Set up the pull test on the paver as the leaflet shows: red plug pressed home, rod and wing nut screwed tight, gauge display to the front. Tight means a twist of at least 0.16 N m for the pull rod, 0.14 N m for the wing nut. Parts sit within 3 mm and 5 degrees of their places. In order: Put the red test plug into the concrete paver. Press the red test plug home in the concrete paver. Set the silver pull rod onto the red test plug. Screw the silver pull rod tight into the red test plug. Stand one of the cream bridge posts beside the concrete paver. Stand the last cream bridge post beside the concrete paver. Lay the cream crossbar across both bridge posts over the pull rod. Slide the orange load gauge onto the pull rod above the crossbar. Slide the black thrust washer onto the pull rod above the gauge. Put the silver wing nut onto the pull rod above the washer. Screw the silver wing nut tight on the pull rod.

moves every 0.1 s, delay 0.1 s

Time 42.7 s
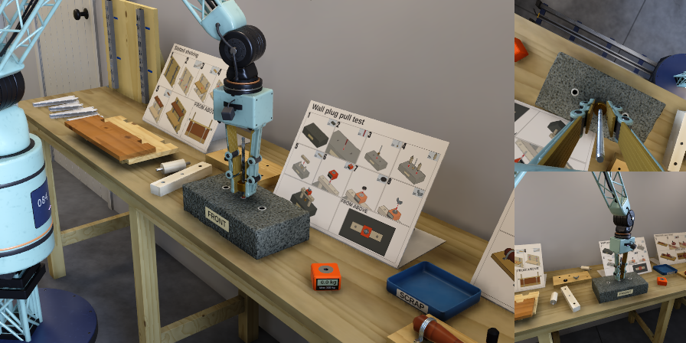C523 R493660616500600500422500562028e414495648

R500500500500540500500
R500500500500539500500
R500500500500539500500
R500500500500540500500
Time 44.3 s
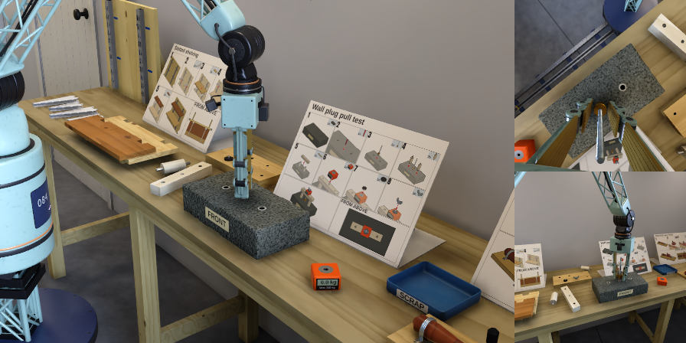C523 R493660616501600500514500599040e414494648

R500500500500468500500
R500500500500461500500
R500500500500460500500
R500500500500460500500
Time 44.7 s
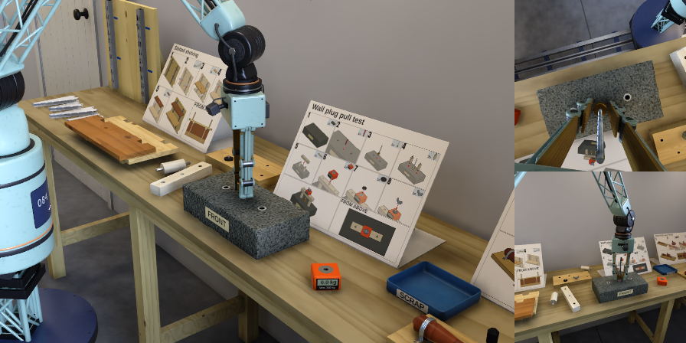C523 R493660616501600501468500595040e414495648

R500500500499460500500
R500500500499460500500
R500500500500460500500
R500500500500460500500
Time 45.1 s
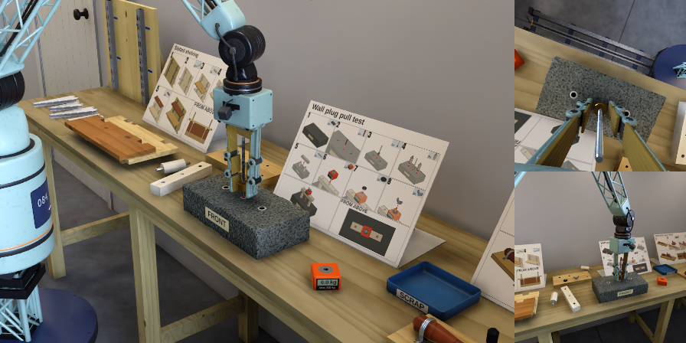C523 R493660616500600500419500559040e414495648

R500500500500460500500
R500500500500460500500
R500500500500460500500
R500500500500460500500
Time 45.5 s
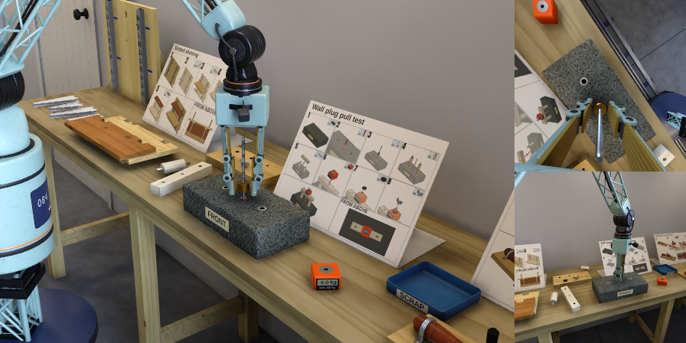C523 R493660615500600500400500502040e414495648

R500500500500461500500
R500500500500460500500
R500500500500460500500
R500500500500460500500
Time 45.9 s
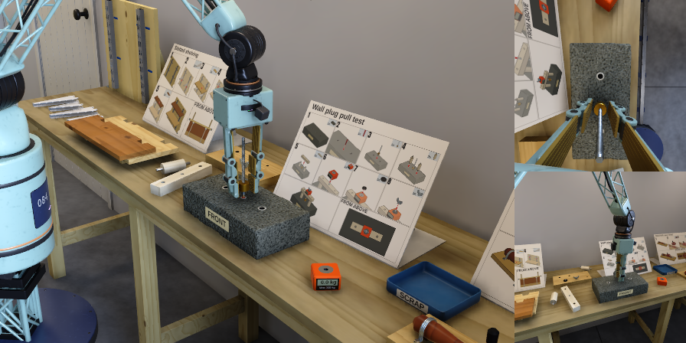C523 R493660616500600501417501444040e414495648

R500500500500461500500
R500500500500461500500
R500500500499460500500
R500500500499460500500
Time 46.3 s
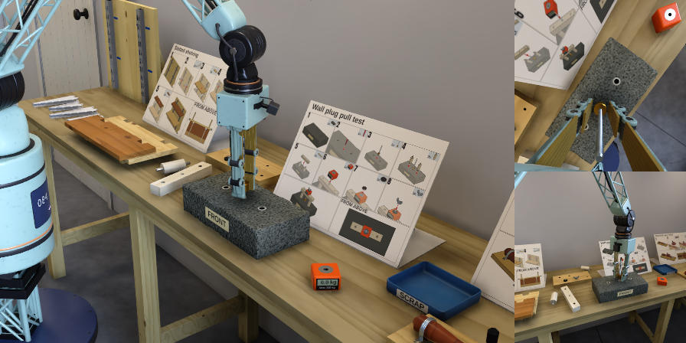C523 R493660616500600501463501407040e414495647

R500500500500461500500
R500500500500461500500
R500500500500460500500
R500499500500460500500
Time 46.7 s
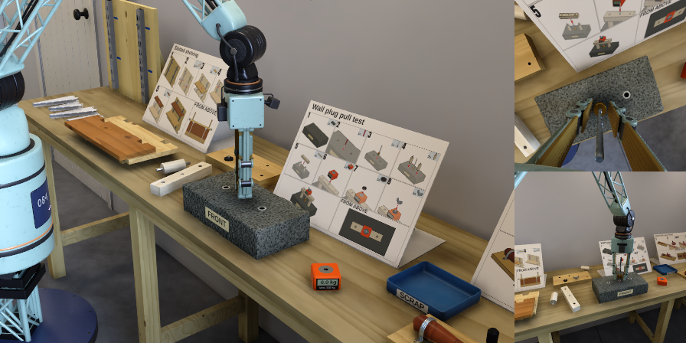C523 R493661616500600500523500403040e414495648

R500500500500460500500
R500501500500460500500
R500500500500460500500
R500500500500460500500
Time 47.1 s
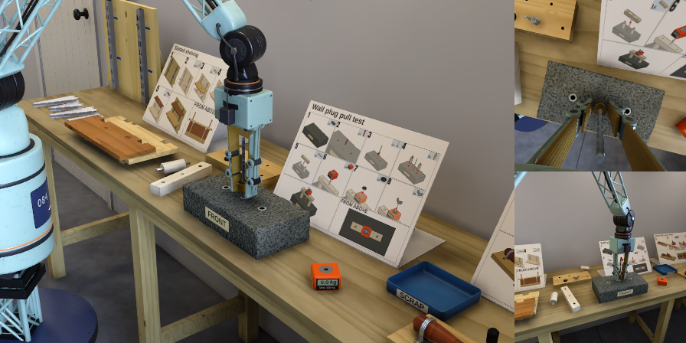C523 R493661616500600500575500434040e414495648

R500500500500461499500
R500500500500461499500
R499499500500460500500
R500500500500460500500
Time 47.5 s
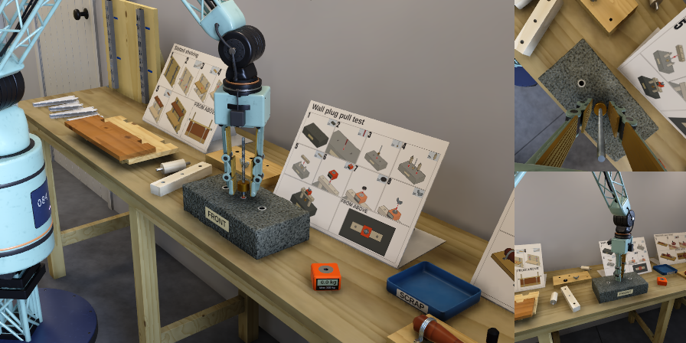C523 R493660616501600500599499488040e414495648

R500500500500463500500
R500500500500477500500
R500500500500492500500
hold
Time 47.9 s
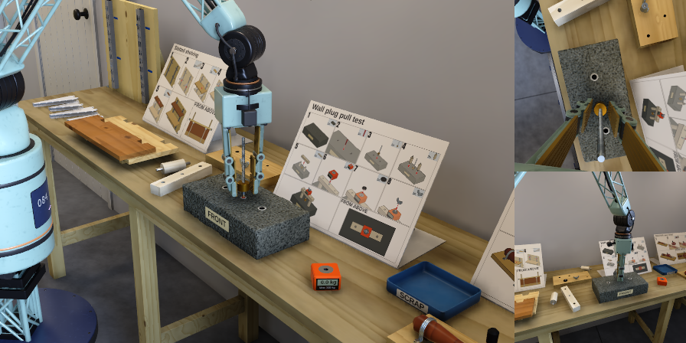C523 R493660616500600500595500531040e414495648

R500500500500501500460
hold
hold
hold
